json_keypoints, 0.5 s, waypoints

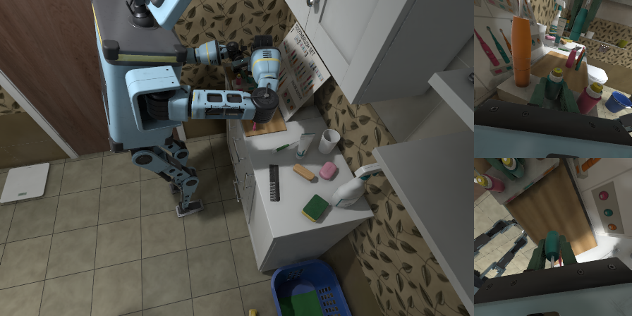R 489 -84 153, 1 -1 -100, 88 -48 2, 26. L 520 70 60, 7 -98 -21, -100 -7 0, 27. Base. Camera 11 -904 974, 23 50 -84, 92 -39 1
{"right": {"points": [487.7, -83.4, 272.6, 469.1, -73.3, 152.2, 509.7, -95.4, 153.0]}, "left": {"points": [512.1, 187.0, 85.5, 496.9, 68.4, 60.2, 543.6, 71.6, 60.3]}, "base": [0.0, 0.0, 0.000]}

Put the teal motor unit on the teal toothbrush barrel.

{"right": {"points": [516.2, 41.1, 267.3, 508.7, 36.7, 147.2, 527.4, 45.6, 147.5]}, "left": {"points": [512.1, 187.0, 85.2, 510.3, 69.4, 59.8, 530.3, 70.7, 59.9]}, "base": [0.0, 0.1, 0.000]}
